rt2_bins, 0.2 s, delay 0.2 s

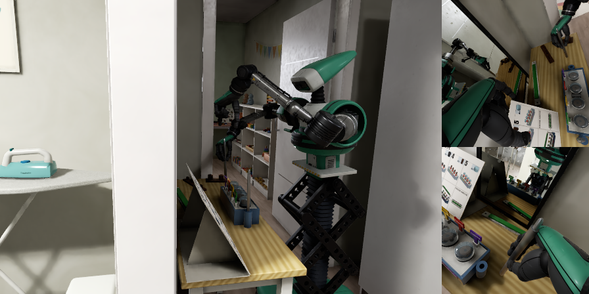R 407 -237 194, -2 33 -94, 98 19 5, 5, tips 15 37 124, 24 57 125, 6 57 125, -10 42 56, -22 42 51. L 505 147 424, 0 0 -100, -50 87 0, 48, tips 15 -4 124, 15 -90 125, 6 -44 74, -10 -41 66, -22 -40 60. Base. Camera 826 1310 549, -24 -95 -18, -97 24 3

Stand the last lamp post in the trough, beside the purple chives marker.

0 125 143 120 127 128 146 255 128 128 128 128 128 128 128 128 128 128 128 128 128 128 128 128 128 128 128 128 128 127 128 128 128 128 128 128 128 128 128 128 128 128 128 128 128 128 128 128
